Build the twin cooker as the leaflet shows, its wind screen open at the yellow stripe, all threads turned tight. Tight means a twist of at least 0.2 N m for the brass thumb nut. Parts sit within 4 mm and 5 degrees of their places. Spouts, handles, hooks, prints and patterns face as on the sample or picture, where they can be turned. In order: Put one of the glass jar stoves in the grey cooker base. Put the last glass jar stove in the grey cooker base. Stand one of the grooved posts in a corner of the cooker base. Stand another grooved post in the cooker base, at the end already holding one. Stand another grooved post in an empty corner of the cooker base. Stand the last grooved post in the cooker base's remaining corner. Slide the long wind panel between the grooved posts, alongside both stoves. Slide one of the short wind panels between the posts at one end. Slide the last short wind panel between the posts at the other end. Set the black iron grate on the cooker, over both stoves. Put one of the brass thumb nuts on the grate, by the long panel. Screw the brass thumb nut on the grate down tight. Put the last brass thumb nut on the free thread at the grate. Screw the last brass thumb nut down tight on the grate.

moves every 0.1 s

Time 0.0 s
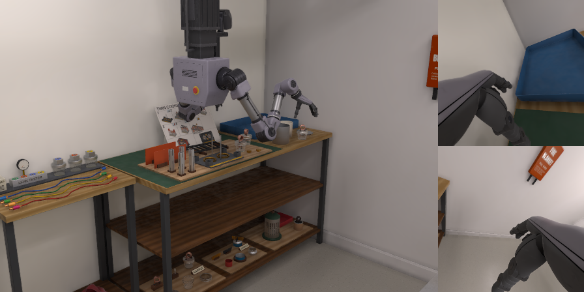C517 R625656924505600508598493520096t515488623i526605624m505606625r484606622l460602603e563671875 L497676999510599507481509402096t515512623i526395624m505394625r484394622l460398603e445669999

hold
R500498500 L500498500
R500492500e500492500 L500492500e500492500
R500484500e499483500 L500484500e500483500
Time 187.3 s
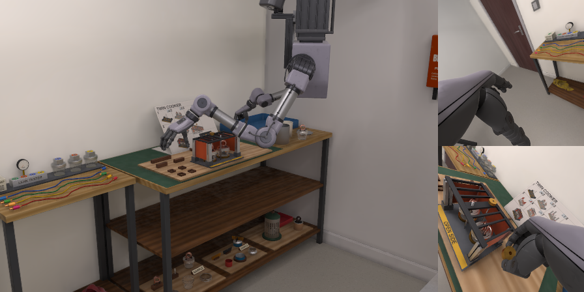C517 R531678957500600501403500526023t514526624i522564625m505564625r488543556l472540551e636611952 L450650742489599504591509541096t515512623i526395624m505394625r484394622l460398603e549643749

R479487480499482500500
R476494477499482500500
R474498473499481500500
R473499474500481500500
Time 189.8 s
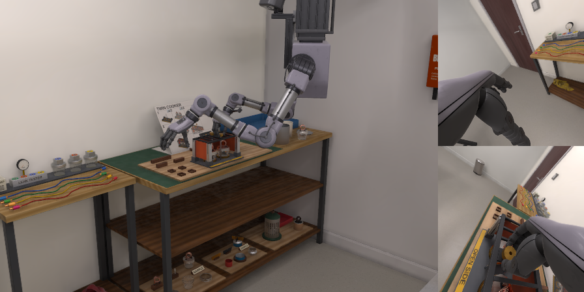C517 R500685927500600500414500449023t514526624i522564625m505564625r488543556l472540551e597647920 L450650742489599504591509541096t515512623i526395624m505394625r484394622l460398603e549643749

hold
R501500499500508500500
R500499499500518500500
R500499499500531500500
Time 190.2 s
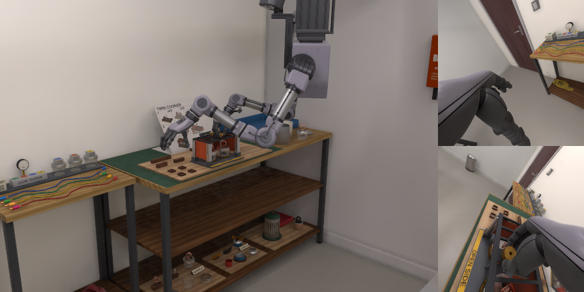C517 R500685927500600500408500460023t514526624i522564625m505564625r488543556l472540551e599648918 L450650742489599504591509541096t515512623i526395624m505394625r484394622l460398603e549643749

R500500500500542500500
R499500500500548500500
R499500500501550500500
R500500500501550500500
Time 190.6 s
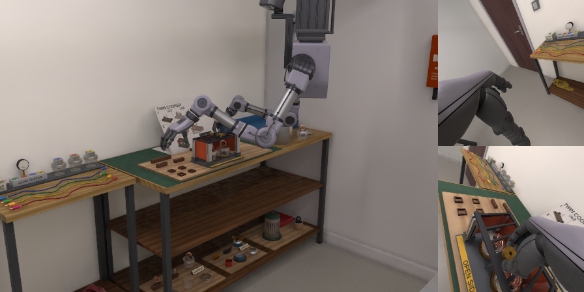C517 R500685928500600499403500524023t514526624i522564625m505564625r488543556l472540551e600654900 L450650742489599504591509541096t515512623i526395624m505394625r484394622l460398603e549643749

R500500500501547500500
R500499500501529500500
R500499499501512500500
hold
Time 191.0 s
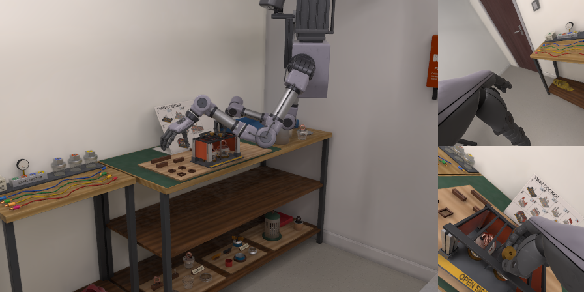C517 R500685928499600500423500564023t513526624i522564625m505564625r488543556l472540551e595655888 L450650742489599504591509541096t515512623i526395624m505394625r484394622l460398603e549643749

Rt505521494m500491497
Rt503516496i499491498m500493498
Rt501505499i500497499m500498499
R500498500t499500500i500500499m500500499
Rt499499500i500500499
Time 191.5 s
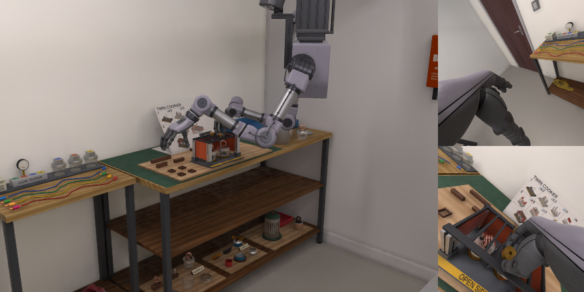C517 R500685928500600500423500564025t514525624i522566625m505566625r488543556l472540551e595655887 L450650742489599504591509541096t515512623i526395624m505394625r484394622l460398603e549643749

R499498500i500500499m500500499
Rt500499500i500501500m500501500
Rt500497499i500503500m500503500
Rt501494500i501507501m500508500r500499503l500499502
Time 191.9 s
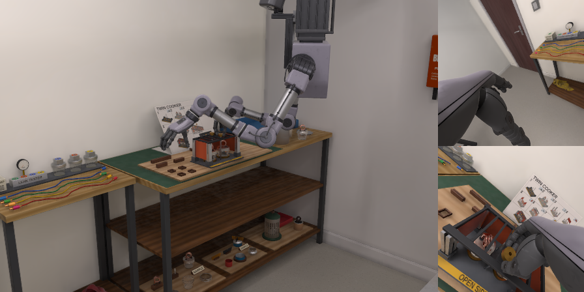C517 R500684928500600500423500564029t513523624i522567625m505567625r488543556l472540551e594655888 L450650742489599504591509541096t515512623i526395624m505394625r484394622l460398603e549643749

R500500500500496499500t501491500i501509501m500510500r500498506l500499504
R501500500500477499500t501490500i501511500m500511500r500498506l501498505
R501500500500457500500t501490500i501511500m500511500r500499506l500499505
R501500500499447500500t500491500i501511500m500510500l500499504
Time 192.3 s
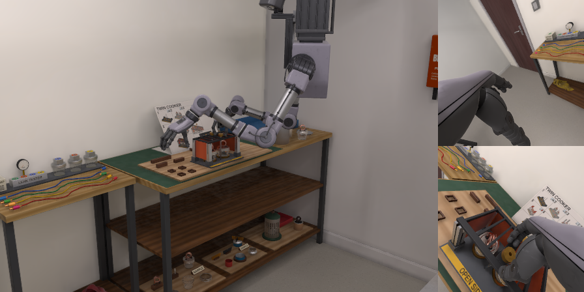C517 R500685927501600501407500537054t515512624i524580625m505581625r489540563l473538557e598655896 L450650742489599504591509541096t515512623i526395624m505394625r484394622l460398603e549643749

R501499499499445500500r500500503
R501499500499444501500
R501499500499445501500
R501499500499444500500
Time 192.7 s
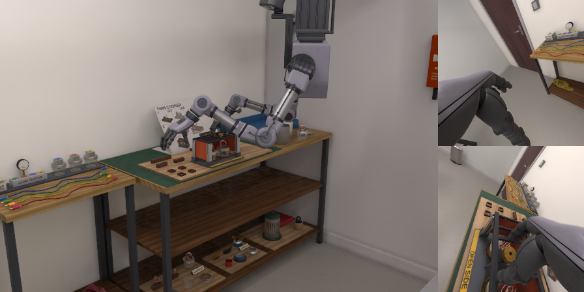C517 R501685927500600501409501459066t514506624i524587626m505587625r489540566l473537559e598648918 L450650742489599504591509541096t515512623i526395624m505394625r484394622l460398603e549643749

R500499500498448500500
R500499500498466500500t501500500
R500499500499487501500
R499502497497497501500
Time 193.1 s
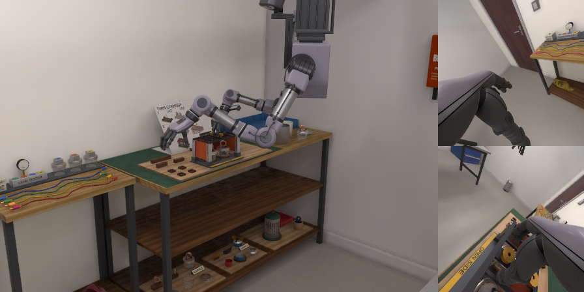C517 R501684927500600500440500420066t515506624i524587626m505587625r489540566l473537559e589643923 L450650742489599504591509541096t515512623i526395624m505394625r484394622l460398603e549643749

R495502496496500503500
R495500497
R499500498498500501500
R500500499499500500500
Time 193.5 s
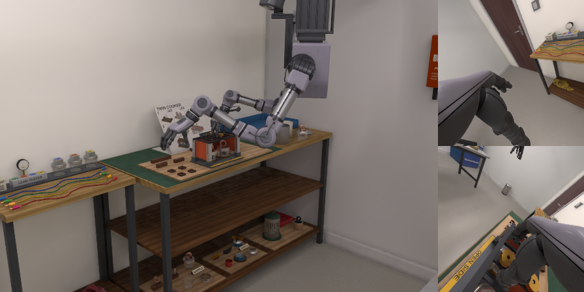C517 R499685926497600496440495420066t515506624i524587626m505587625r489540566l473537559e589643923 L450650742489599504591509541096t515512623i526395624m505394625r484394622l460398603e549643749

hold
R500500500
R500500498
R500500487
R499500476
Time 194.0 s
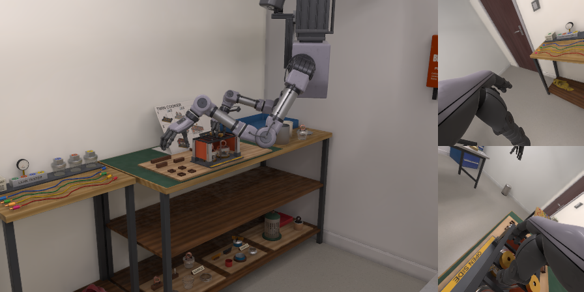C517 R499685924497600496440495420066t515506624i524587626m505587625r489540566l473537559e589644922 L450650742489599504591509541096t515512623i526395624m505394625r484394622l460398603e549643749

R495501474
R490500479
R483499488t498506501
R479499498t496507501
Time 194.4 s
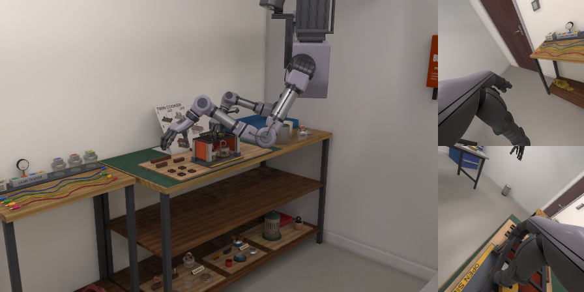C517 R496685915497600496440495420069t520504624i524587626m505587625r489540566l473537559e585647914 L450650742489599504591509541096t515512623i526395624m505394625r484394622l460398603e549643749

R480499510t494506500
R486500519t492501499
R498500523t494497499
R509501520t497494500
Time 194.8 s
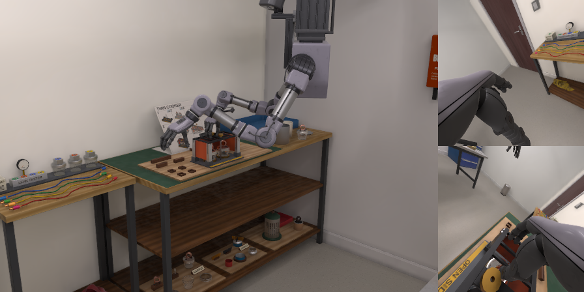C517 R490685920497600496440495420058t512514624i524587626m505587625r489540566l473537559e579644916 L449650742488599504591509541096t515512623i526395624m505394625r484394622l460398603e549643749

R517501512t500492500
R521501504t502492500
R520502493t505494500
R514501484t507498500
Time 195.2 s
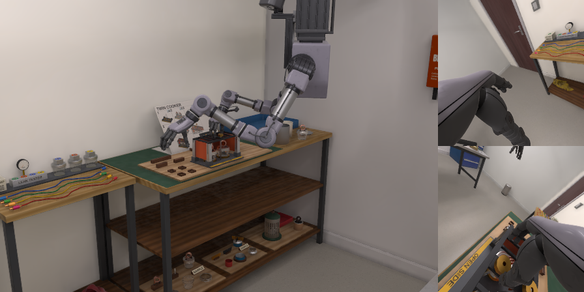C517 R497685923497600496441495420070t510502624i524587626m505587625r489540566l473537559e587644920 L450650742489599505591508541096t515512623i526395624m505394625r484394622l460398603e549643749

R503501480t506502501
R494501480t505505501
R485500486t502507501
R479500495t499509501
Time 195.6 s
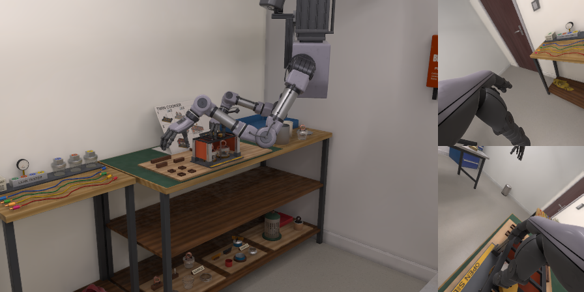C517 R496685915497600496440495420070t520502624i524587626m505587625r489540566l473537559e586647915 L450650742489599504591509541096t515512623i526395624m505394625r484394622l460398603e549643749

R480499507t496507500
R485500516t494504500
R496500522t494499499
R506501522t494495499
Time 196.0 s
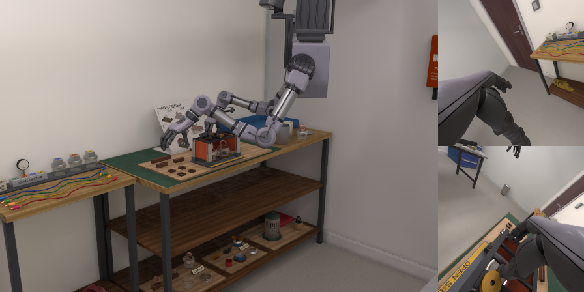C517 R490685919497600496440495420057t516515624i524587626m505587625r489540566l473537559e579644916 L449650742488599504591509541096t515512623i526395624m505394625r484394622l460398603e549643749

R516501516t496491500
R522501508t499489500
R521502496t504490500
R516502486t507495500
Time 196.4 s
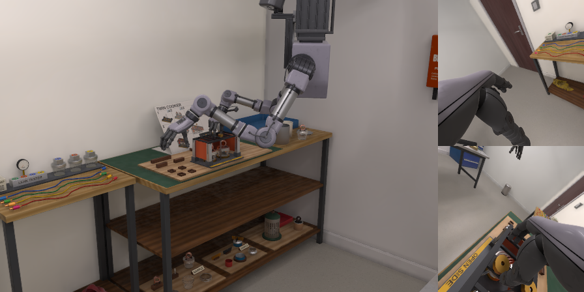C517 R497685923497600496441495420069t509503624i524587626m505587625r489540566l473537559e586644921 L450650742489599505591508541096t515512623i526395624m505394625r484394622l460398603e549643749

R506501480t507499501
R496501479t506503501
R486500484t503505500
R481500493t500508500
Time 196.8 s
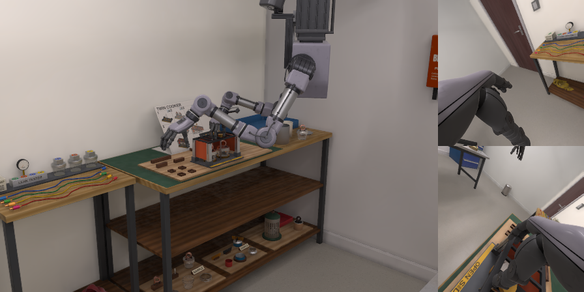C517 R496685916497600496440495420073t520499624i524587626m505587625r489540566l473537559e586647915 L450650742489599504591509541096t515512623i526395624m505394625r484394622l460398603e549643749

R480500504t496509500
R483500514t495506500
R492500521t493501500
R504500523t493496500
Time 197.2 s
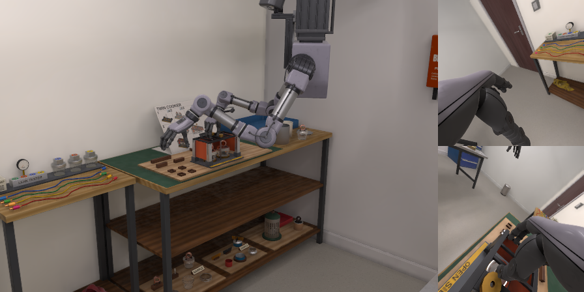C517 R490685919497600496440495420057t518515624i524587626m505587625r489540566l473537559e579644915 L449650742488599504591509541096t515512623i526395624m505394625r484394622l460398603e549643749

R514501517t494492500
R521502510t498489501
R522502498t502489501
R519502488t506493501
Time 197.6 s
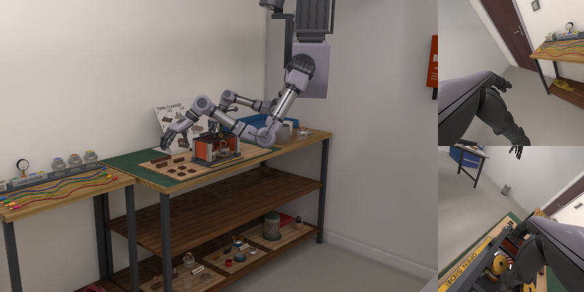C517 R496684923497600496441495420069t509504624i524587626m505587625r489540566l473537559e586644921 L449650742489599505591509541096t515512623i526395624m505394625r484394622l460398603e549643749

R508502481t507499500
R498501480t506503500
R488500484t504506500
R481500491t501508501
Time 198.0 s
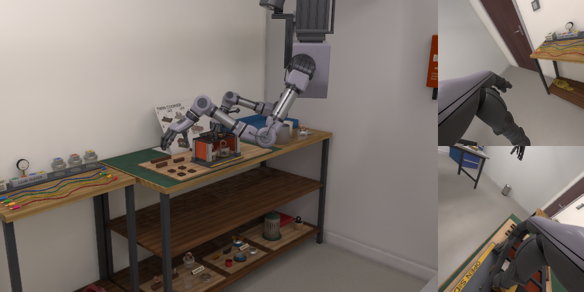C517 R497685916497600496440495420073t519499624i524587626m505587625r489540566l473537559e586647915 L450650742489599504591509541096t515512623i526395624m505394625r484394622l460398603e549643749

R479499502t497508501
R481499511t495506500
R483499514t493502500
R486500513t493497499
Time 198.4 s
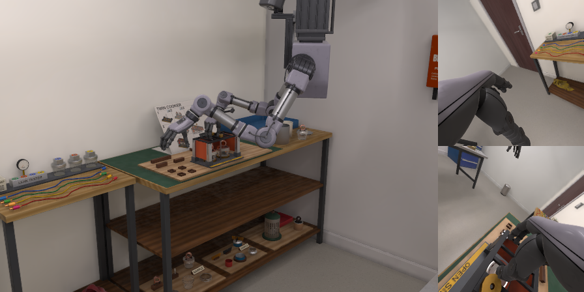C517 R489685918497600496440495420061t518511625i524587626m505587625r489540566l473537559e578644914 L450650742489599504591509541096t515512623i526395624m505394625r484394622l460398603e549643749

R496500519t496497500
R509500524t499497500
R526500517t501498500
R534500504
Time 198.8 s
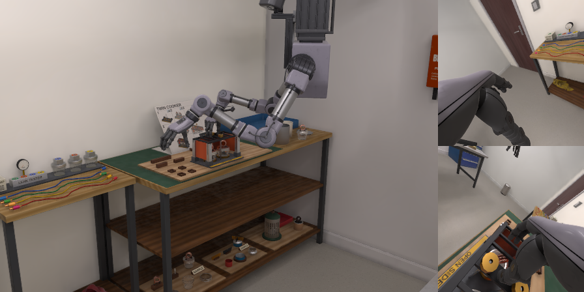C517 R492685926497600496440495420065t514507624i524587626m505587625r489540566l473537559e581642921 L449650742489599505591509541096t515512623i526395624m505394625r484394622l460398603e549643749

R525501497
hold
R500500500
hold
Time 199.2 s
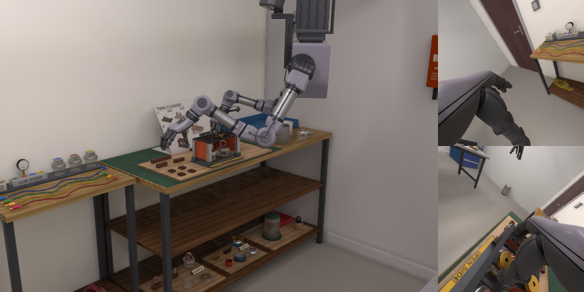C517 R498685925497600496440495420065t515507624i524587626m505587625r489540566l473537559e588644923 L449650742489599504591509541096t515512623i526395624m505394625r484394622l460398603e549643749

R501500501500499500500t500502500i500499500m500498500
R502496502501493499500t500505500i500495500m500495500
R503493504502487499500t500509500i499492500m500492500
R504491505503484498500t500510500i499490500m500490500
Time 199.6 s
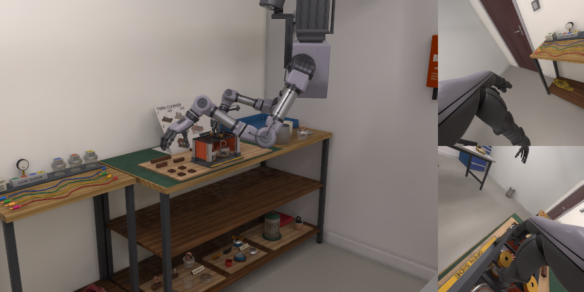C517 R499683926498600497448496415056t515512624i524583626m505582625r489540566l473537559e586642924 L450650742489599504591509541096t515512623i526395624m505394625r484394622l460398603e549643749

R505492505503483498500t500504500i500495500m500495500
R503495502502483499500t500503500i500495500m500495500
R501498501501483499500t500503500
R500500500500484500500m500498500
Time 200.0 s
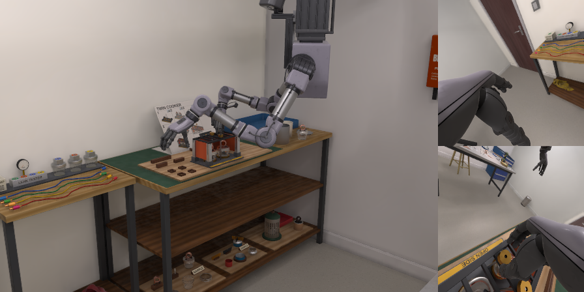C517 R501681927500600500471500404042t515518624i523575626m505574625r489540566l473537559e579640923 L450650742489599504591509541096t515512623i526395624m505394625r484394622l460398603e549643749

R500501500500484500500t501510499i500494499m500495499r500500498l500501499
R501504500500483500500t500501500i500499500m500499500r500500501l500500501
R500507500500483500500m500501500r500500501l500500501
R500508499500484499500
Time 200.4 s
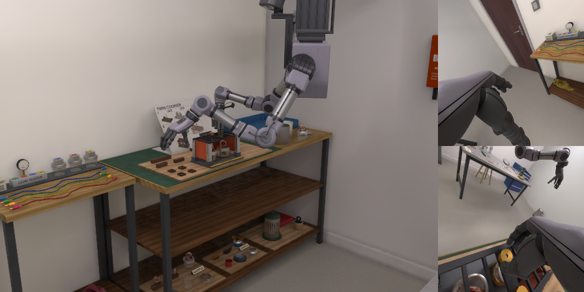C517 R501683927499600500495500400036t515521624i523573625m505573625r489540566l473537560e572638921 L450650742489599504591509541096t515512623i526395624m505394625r484394622l460398603e549643749

R500508500500485499500
R499504500500490500500
R500501500
hold
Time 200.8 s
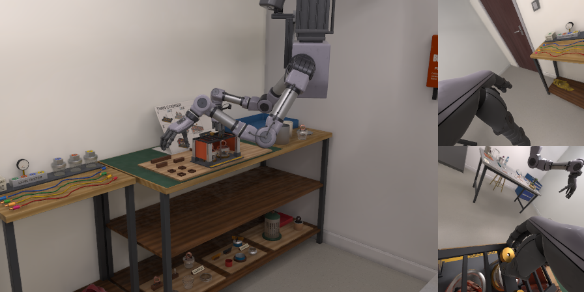C517 R501685927500600499510499400038t515520624i523573626m505574625r489540566l473537560e567637918 L450650742489599504591509541096t515512623i526395624m505394625r484394622l460398603e549643749

hold
R500502500t500502500i500498500m500499500
R500504500t500505500i499495500m500496500
R500503500t500505500i499494500m500496500
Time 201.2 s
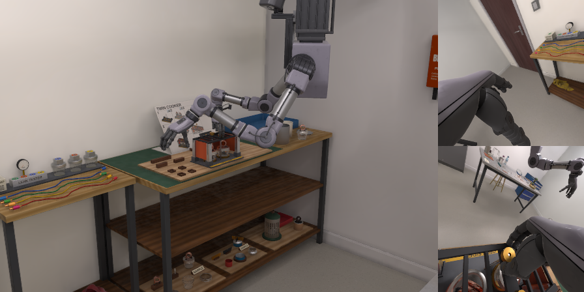C517 R501686927500600500509500400035t515522624i523571626m505572625r489540566l473537560e567637918 L450650742489599504591509541096t515512623i526395624m505394625r484394622l460398603e549643749

Rt500501500i499494500m500495500
Rt500499500i499494500m500496500
Ri499494500m500496500
Ri500496500m500496500
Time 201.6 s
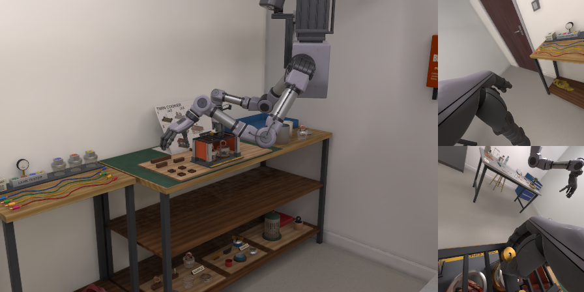C517 R501686927500600500509500400028t515522625i522564626m505565625r489540566l473537560e567637918 L450650742489599504591509541096t515512623i526395624m505394625r484394622l460398603e549643749

Ri500499499m500496500
Ri500500499m500495500
Rt500502500i500497499m500500499
Rt502518496i499489497m500494497r500500498l500500499
R500500501501502500500t503533489i498482494m500486494r500500497l500500497
R500500500501513500500t505542481i498477491m500481491r500500497
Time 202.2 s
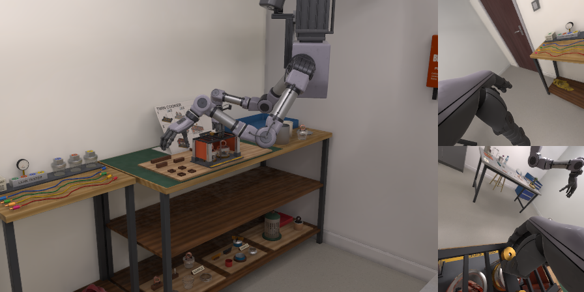C517 R501686927500600500508500400023t515525624i522563625m505563625r489540564l473538558e567637918 L450650742489599504591509541096t515512623i526395624m505394625r484394622l460398603e549643749

R499499500500524500500t503534487i498480493m500484493r500500497l500500497
R499499500500529500500t503529490i499483494m500487494r500500497
R499499500500530500500t503530489i499482494m500485494r500500497l500500498
R499500500500531501500t504535486i498480492m500484492r500500497l500500498
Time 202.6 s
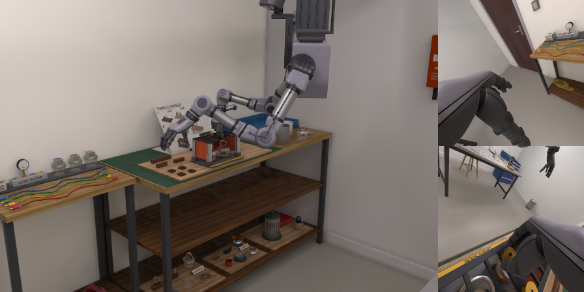C517 R501686927501600500470500405023t514525624i522562625m505563625r489540561l473538555e579641922 L450650742489599504591509541096t515512623i526395624m505394625r484394622l460398603e549643749

R499500501500531501500t504529490i499483494m500486494r500501497l500501498
R499500501500531500500r500501497l500501498
R499500501500531500500t504531488i499482493m500485493l500501498
R499500501500531500500t504530489i499483494m500486494r500501498l500501498
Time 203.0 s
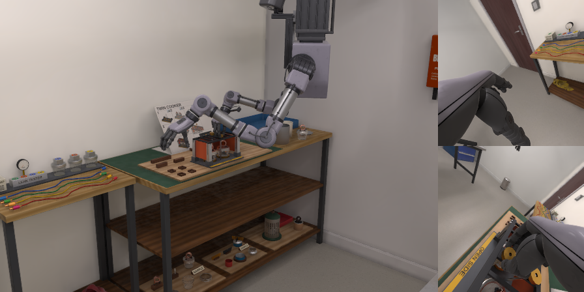C517 R501686927500600500431500427023t515525624i522562626m505563625r488541557l473539553e591645922 L450650742489599504591509541096t515512623i526395624m505394625r484394622l460398603e549643749

R500500501500530500500t503529490
R500500501501530500500t504533487i498481493m500484493r500501499l500501499
R500500501501530500500t504531488i499482493m500485493r500501500l500501499
R500500501501531500500t504535486i498480492m500483492
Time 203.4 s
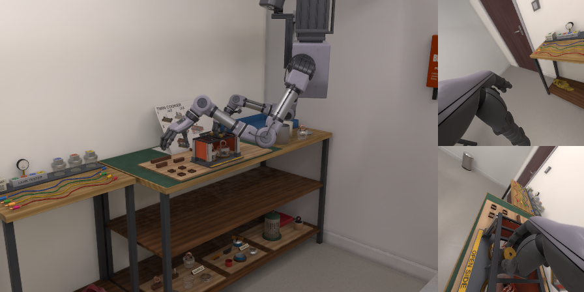C517 R500686927500600500407500465022t514525624i522563626m505563625r488543556l472540551e599649917 L450650742489599504591509541096t515512623i526395624m505394625r484394622l460398603e549643749

R500500501500528500500t504531489i499482493m500485493
R500500501500518500500t504534486i498480492m500483492
Rt505530489i499482493m500485493
R500500501501501499500t505534486i498480492m500483492
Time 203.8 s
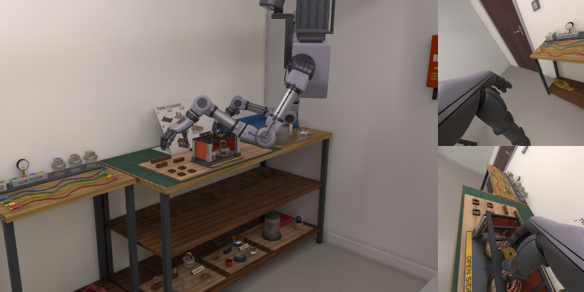C517 R500686927499600499400499490022t514525624i522562626m505564625r488543556l472540551e601651910 L450650742489599504591509541096t515512623i526395624m505394625r484394622l460398603e549643749

Rt506538484i498478491m500481491
Rt506540482i498477490m500480490
R501500501500502500500
R501500501500512500500
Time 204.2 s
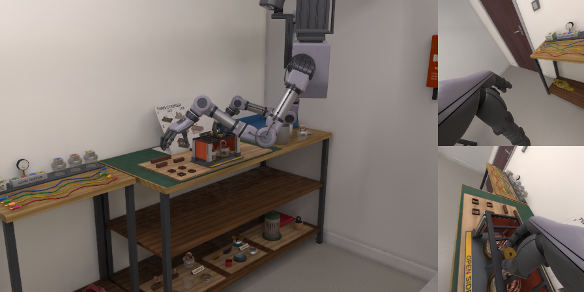C517 R500686927500600500400500492022t514526624i522562625m505563625r488543556l472540551e601652909 L450650742489599504591509541096t515512623i526395624m505394625r484394622l460398603e549643749

R500500501500522500500
R500500501500528499500
R500500501501529499500
R500500501501529499500
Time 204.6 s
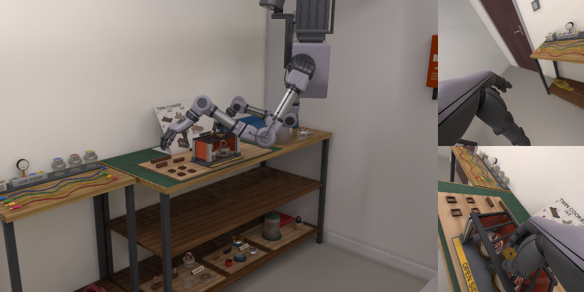C517 R500686927500600500404500529022t512526624i522562625m505564625r488543556l472540551e599655898 L449650742488599504591509541096t515512623i526395624m505394625r484394622l460398603e549643749

R501500501501529499500
R501500502500529499500t510540482
R501500502500529499500
R502500502501530499500
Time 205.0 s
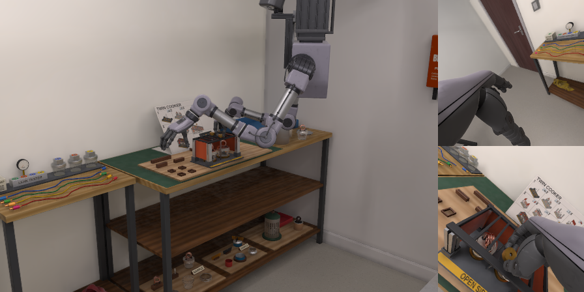C517 R500686927500600499424500565022t510526624i522561625m505564625r488543556l472540551e594655888 L449650742488599504591509541096t515512623i526395624m505394625r484394622l460398603e549643749

R502500501501528499500
R502500501501519499500t514540482i498479491m500479489
hold
hold
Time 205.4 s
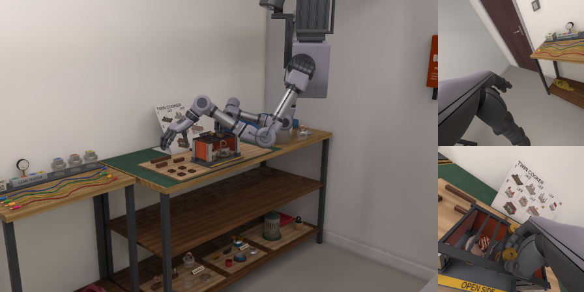C517 R499686927499600500443499582021t509526624i522561625m505564625r488543556l472540551e590655882 L449650742488599504591509541096t515512623i526395624m505394625r484394622l460398603e549643749

hold
R502500501500509499500t516540481m500478489
R502500501500515499500
R502500501500512500500
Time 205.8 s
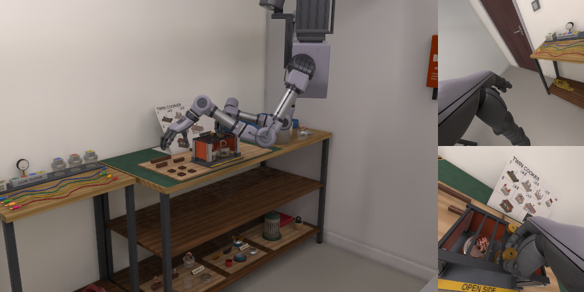C517 R499686928500600500452499588021t511526624i522561625m505564625r488543556l472540551e588654881 L449650742488599504591509541096t515512623i526395624m505394625r484394622l460398603e549643749

hold
hold
Rt516540481
Rt513531489i499484494m500483492
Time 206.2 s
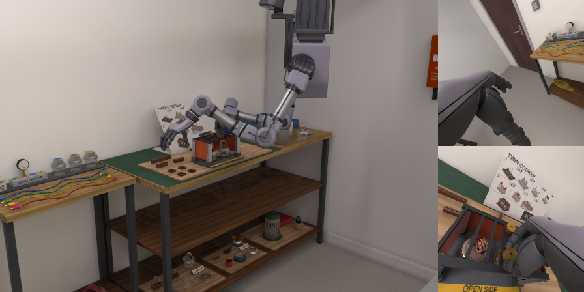C517 R499686928499600501455499589021t511526624i522561625m505564625r488543556l472540551e587654881 L449650742489599504591509541096t515512623i526395624m505394625r484394622l460398603e549643749

R502499501t504511498i499494499m500494498
R502498501t499500500i500501500m500501500
Rt499500500
Rt500500499i500500499
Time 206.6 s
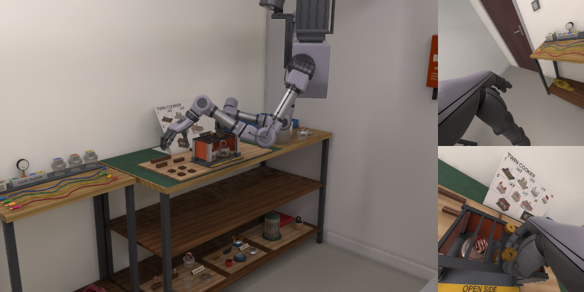C517 R500685928499600500456499590026t510524624i522564626m505566626r488543556l472540551e587654881 L449650742489599504591509541096t515512623i526395624m505394625r484394622l460398603e549643749

Rt500500499i500500499m500500499
Rt500498500i500501500m500502500
Rt502495500i501507500m500507500r500499503l500499502
Rt503494500i501512499m500509500r500499505l500499504
